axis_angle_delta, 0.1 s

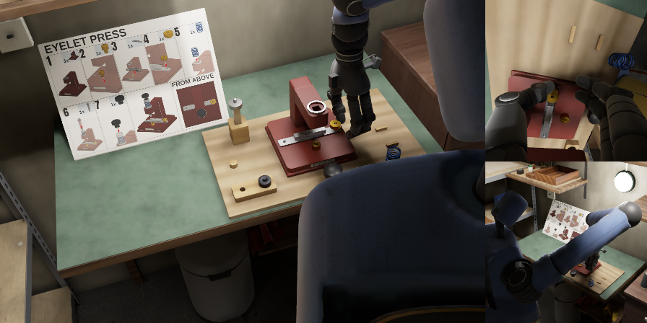R 652 89 71, -8 -4 -100, -86 -50 9, 38, tips 0 -33 177, 15 27 178, -15 28 178. Base. Camera -296 183 932, 68 13 -72, 9 -99 -9

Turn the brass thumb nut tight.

position: -1.9 -0.3 0.0; rotation: -0.34 0.58 0.74 0.3; gripper: 3.0; thumb: 0.0 0.7 -0.1; index: 0.0 0.0 0.0; middle: 0.0 0.0 0.0
base: 0.0 0.0 0.0
